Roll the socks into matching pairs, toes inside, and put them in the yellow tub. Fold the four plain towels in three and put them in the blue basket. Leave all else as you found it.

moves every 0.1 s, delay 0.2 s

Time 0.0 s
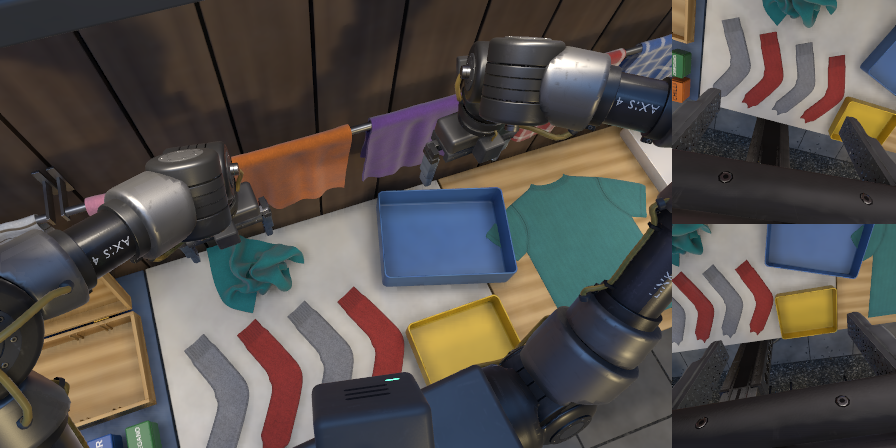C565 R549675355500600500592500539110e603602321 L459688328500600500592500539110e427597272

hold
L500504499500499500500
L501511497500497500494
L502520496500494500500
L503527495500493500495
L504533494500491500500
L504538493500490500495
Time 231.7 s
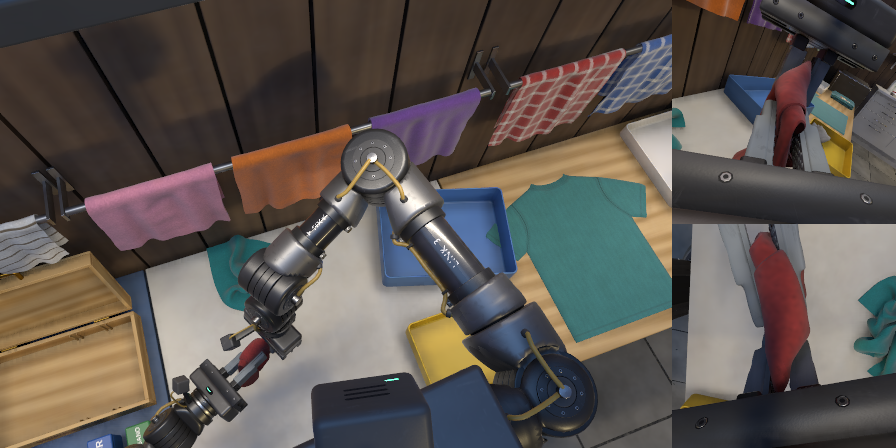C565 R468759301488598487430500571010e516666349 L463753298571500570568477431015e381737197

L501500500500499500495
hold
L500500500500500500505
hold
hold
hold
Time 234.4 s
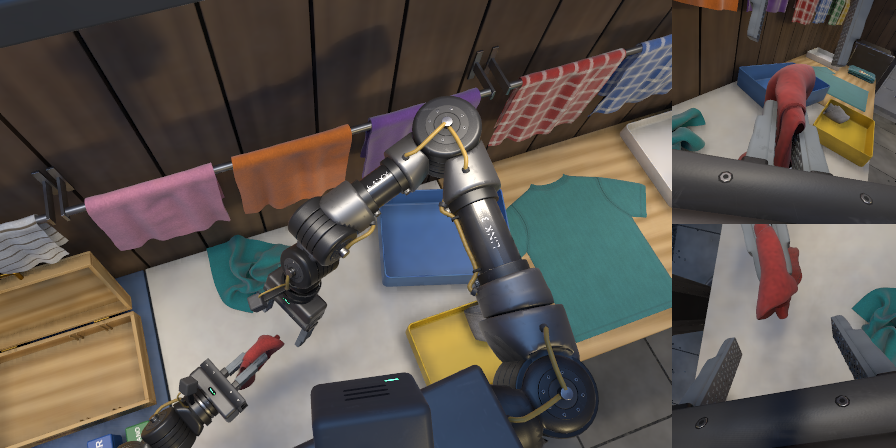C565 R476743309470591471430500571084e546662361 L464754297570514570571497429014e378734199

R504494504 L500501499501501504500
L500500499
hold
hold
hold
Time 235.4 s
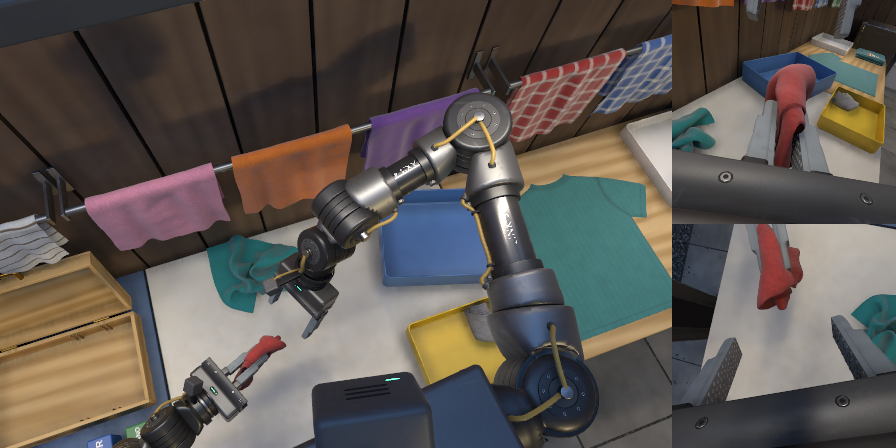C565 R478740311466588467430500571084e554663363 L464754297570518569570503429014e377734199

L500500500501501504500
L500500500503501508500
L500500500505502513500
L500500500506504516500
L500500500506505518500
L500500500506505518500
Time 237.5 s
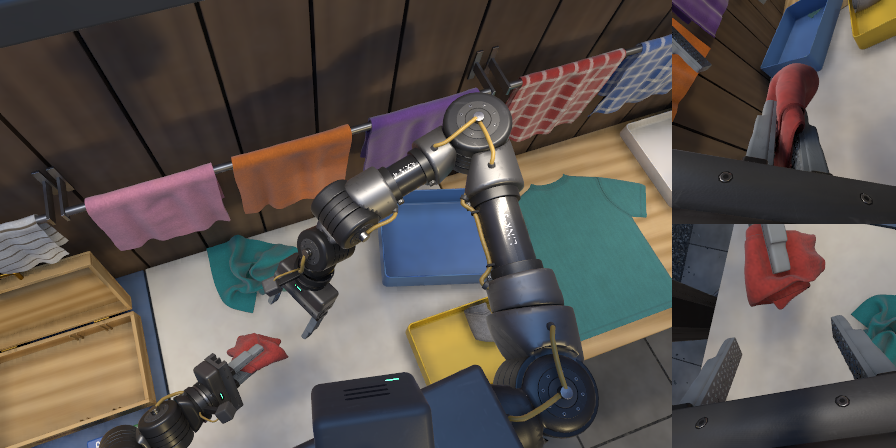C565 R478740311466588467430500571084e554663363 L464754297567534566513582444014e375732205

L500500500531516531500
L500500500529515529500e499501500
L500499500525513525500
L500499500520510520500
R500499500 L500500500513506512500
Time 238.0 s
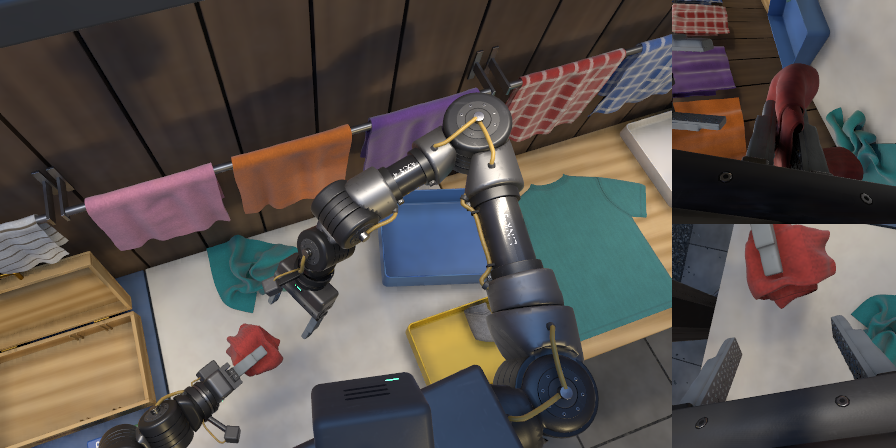C565 R478740311466588467430500571084e554663363 L464754297567535566457590496014e376733204

hold
hold
hold
hold
L501500500508504508500
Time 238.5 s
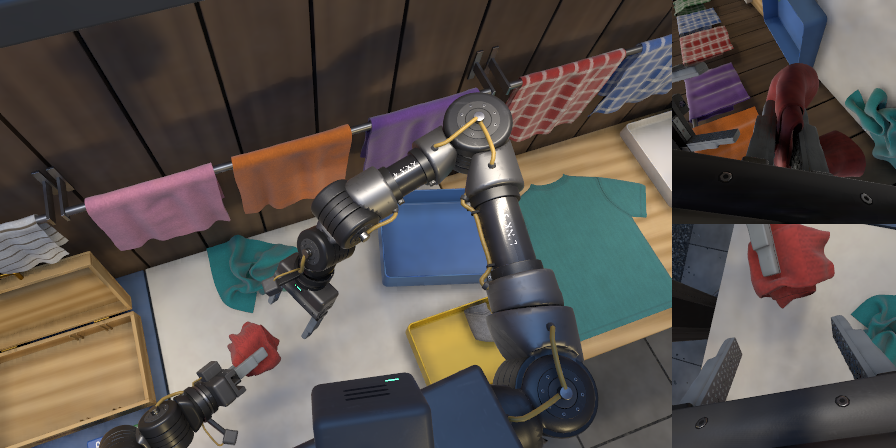C565 R478740310466588467430500571084e554663363 L464754297566534566445582513014e376733204

L501499500516509517500
L500499500524513524500
L500499500528514527500
L500500500531516530500
L500500500532516532500
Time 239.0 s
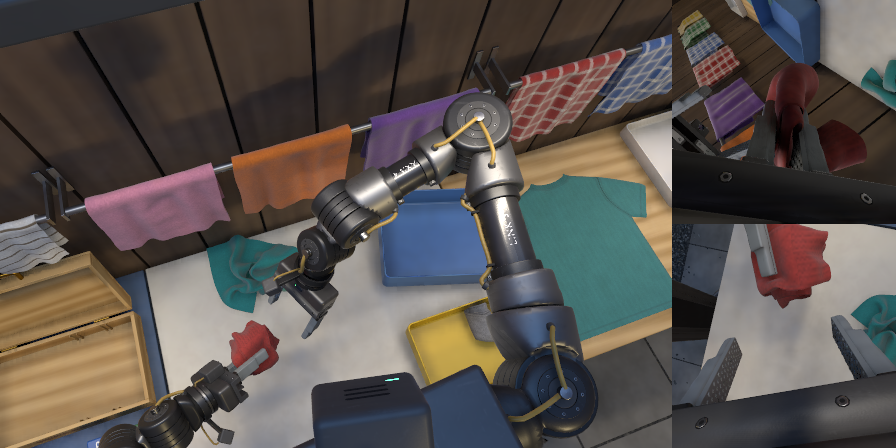C565 R478740311466588467430500571084e554663363 L464754297567534566431561538014e376733204

L500501499531516532505
L500500499530515530500
L500500500526514526500
L500500500521511521500
L500500500513507513500
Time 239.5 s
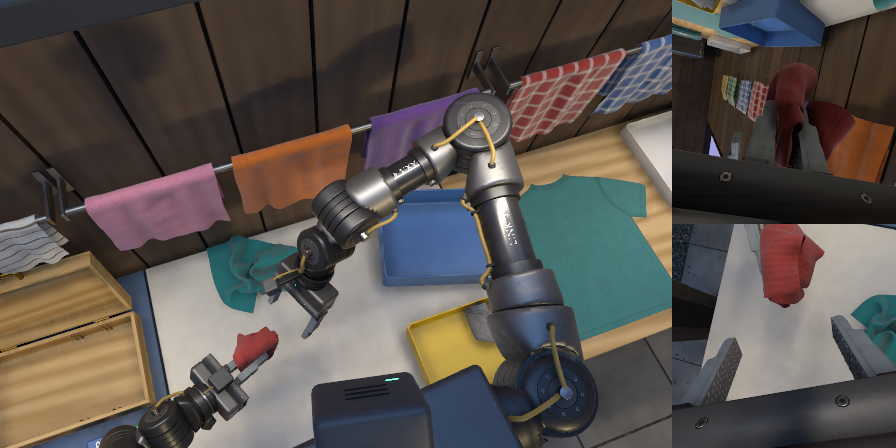C565 R478740311466588467430500571084e554663363 L464754297567534566434486574013e377735203

hold
hold
hold
hold
hold
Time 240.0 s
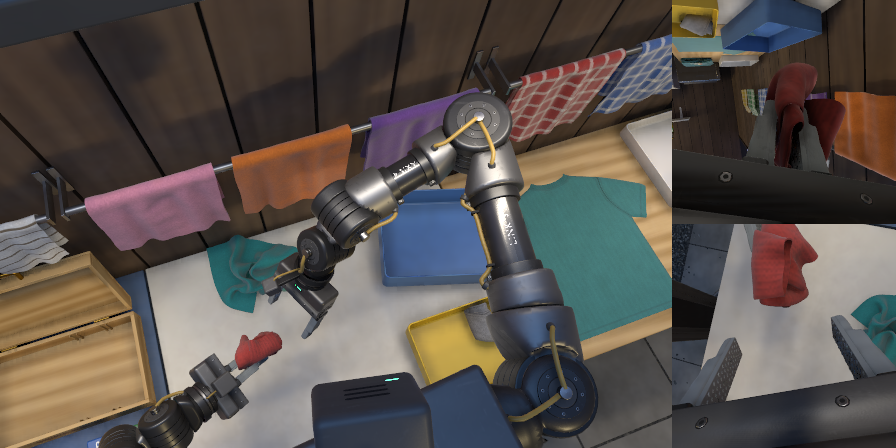C565 R478740311466588467430500571084e554663363 L464754297567534566441470575013e377735203

hold
L500499500501500501500
hold
L501500500
hold
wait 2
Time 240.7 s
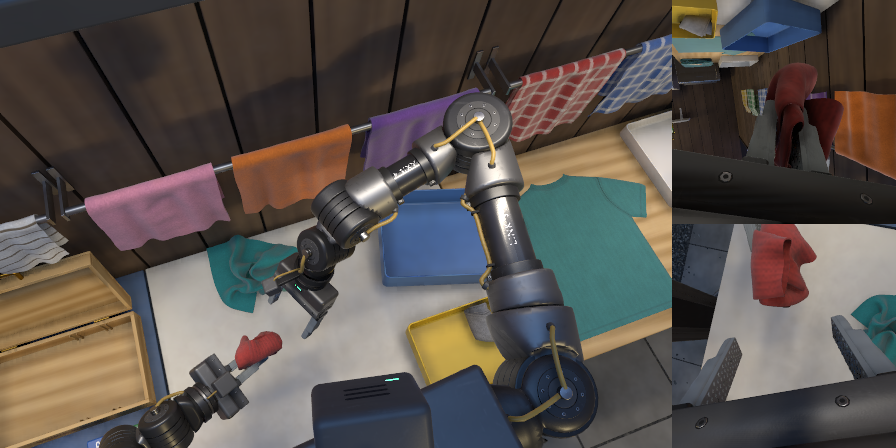C565 R478740311466588467430500571084e554663363 L464754297566534566441469575013e377735203

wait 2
R499501498501500499500 L500500500502500499500
R497502497502500497503 L500500500504501497500
R494503495504500495500 L500500500507501495500e503501490
R492504494506500495500 L499499500509500494500
R490505493507500494496 L499500500510500493500
R490506493507500494500 L500500499510500493500
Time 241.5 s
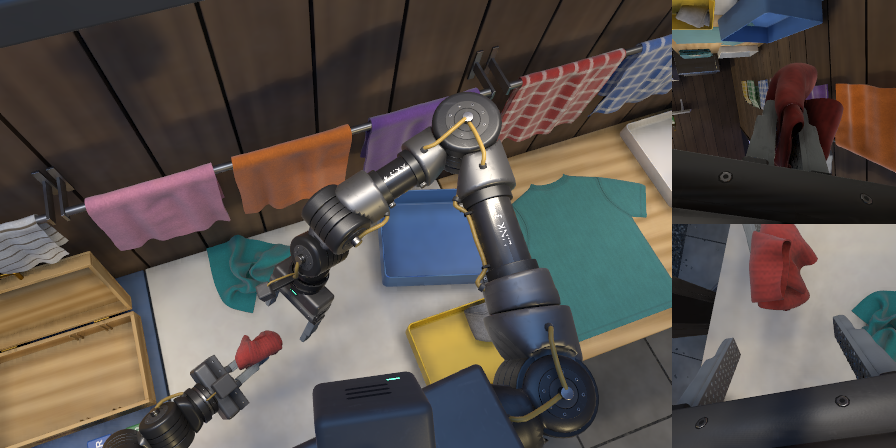C565 R476741309471591471430500571087e546661361 L464754298569525568440467573013e379736199

R491506493506500494500 L501500499510500493500
R492508492505500494496 L501499500509500494500e506505495
R492513492505500495500 L503498502508501495500e490494511
R491518492505500495500 L501499501505500497500e476482524
R491525493504500496500 L498501500e479482520
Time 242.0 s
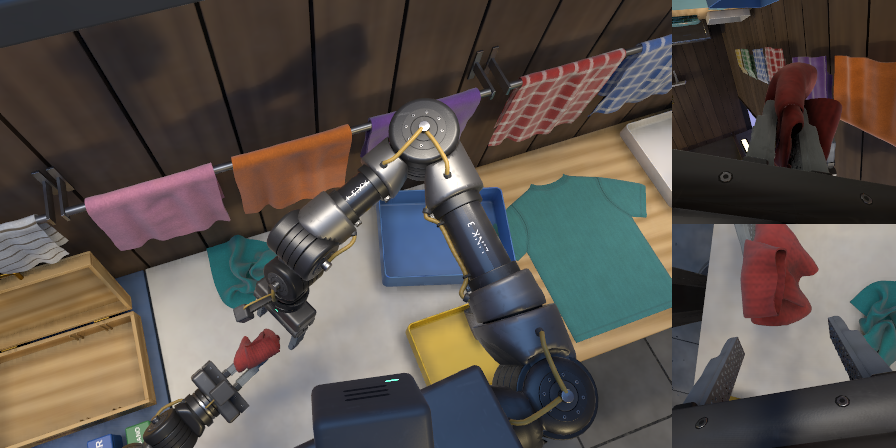C565 R472744305480596480430500571079e532658356 L465753297571507570436463568013e382738195

R492528493504500496497 Le490491508
R494527492503500497507
R496520493503500498500
R498511496
R499504499 L500500500
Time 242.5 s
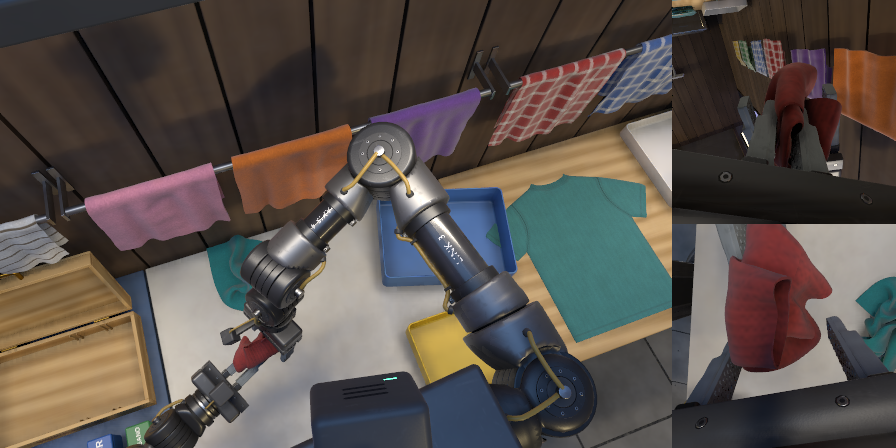C565 R468757302487598486430501571076e519664350 L464754297571504571435463567013e375732202

R500501501
hold
hold
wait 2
R501500500500500500496
hold
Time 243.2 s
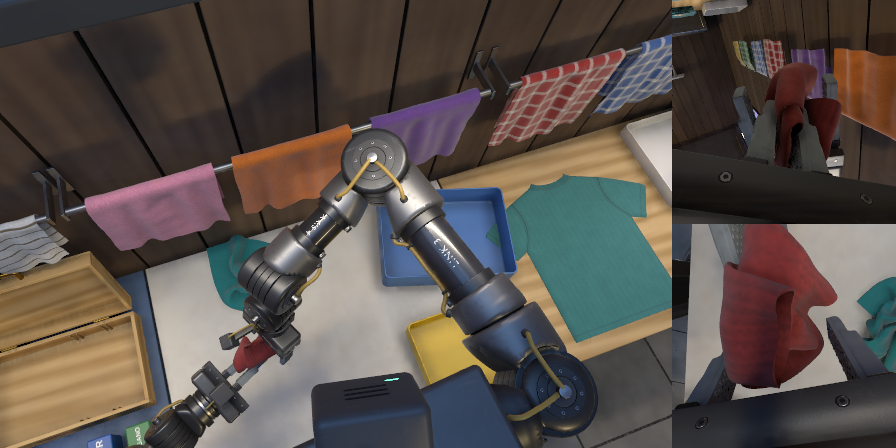C565 R467759301487598487430500571076e516666349 L464754297571504571435463567013e375732202

R500500500500500500496
hold
R500500500500500500496
hold
R501500500500500500496
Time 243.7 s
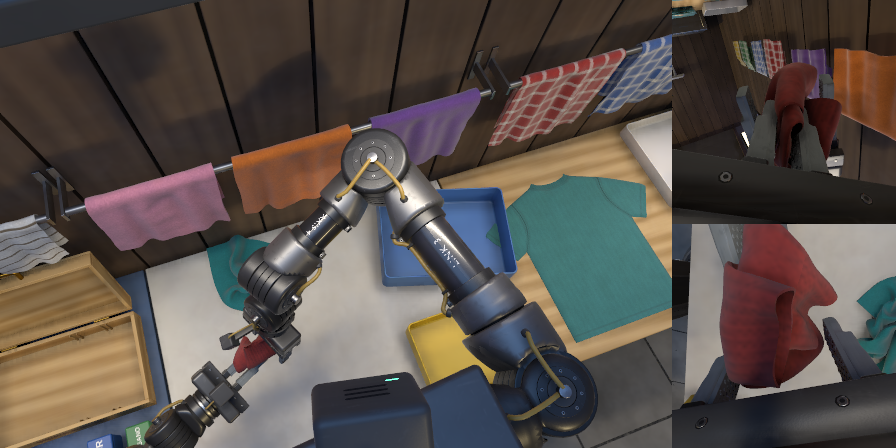C565 R467759301487598487430500571069e516666349 L464754297571504571435463567013e375732202

hold
R500500500500500500496
hold
hold
hold
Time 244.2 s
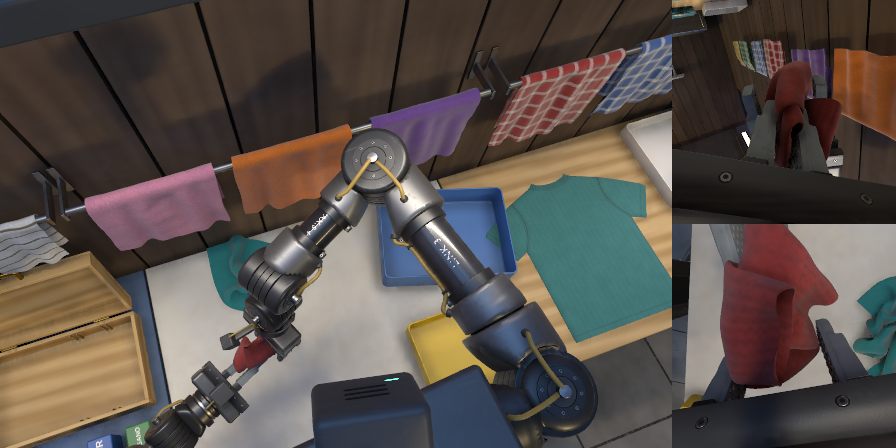C565 R467759301487598487430500571057e516666349 L464754297571504571435463567013e375732202

R500499500500500500496
hold
R501500500500500500496
hold
R500500500500500500496
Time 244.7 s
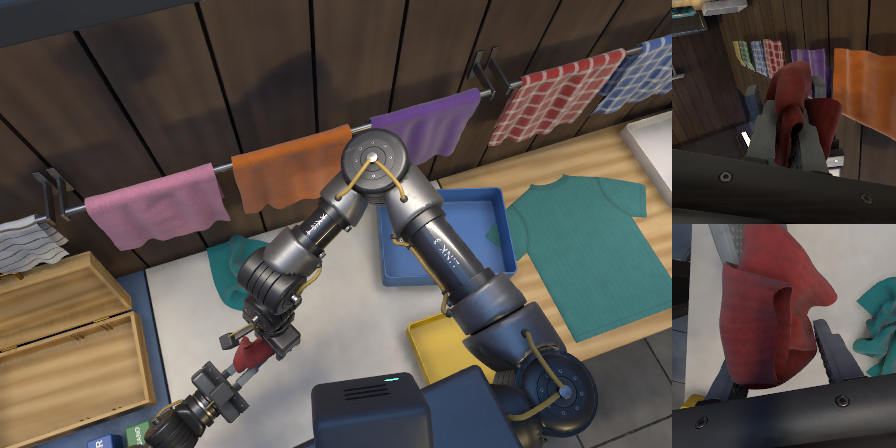C565 R467758301487598487430500571049e516666349 L464754297571504571435463567013e375732202

hold
R500500500500500500497
hold
hold
hold
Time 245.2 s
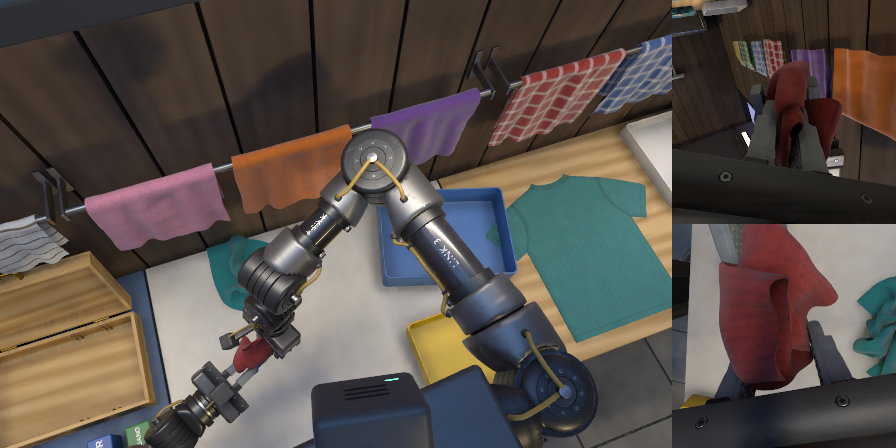C565 R467759301487598487430500571043e516666349 L464754297571504571435463567013e375732202

R500500500500500500496
hold
R500499500500500500496
hold
R501500500500500500496
hold
